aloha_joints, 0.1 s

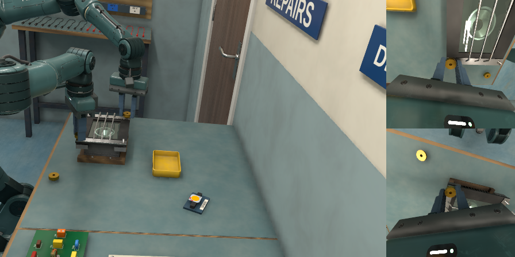R joints 102 44 -102 117 -84 83 -129, 394 -154 92, 0 0 -100, -36 93 0, 24. L joints 109 0 -122 65 124 -72 126, 530 -12 92, -1 -1 -100, -96 30 1, 24. Torso joints 314. Base. Camera 456 -1119 623, 23 86 -45, 97 -19 13
[1.909, 0.004, -2.128, 1.127, 2.157, -1.254, 2.199, 0.22, 1.779, 0.770, -1.776, 2.044, -1.463, 1.452, -2.256, 0.22, 0.314, 0.000, 0.000, 0.000]

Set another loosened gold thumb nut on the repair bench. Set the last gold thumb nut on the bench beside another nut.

[1.935, -0.016, -2.181, 1.130, 2.211, -1.227, 2.678, 0.13, 1.754, 0.772, -1.747, 2.040, -1.465, 1.473, -2.745, 0.13, 0.314, 0.000, 0.000, 0.000]
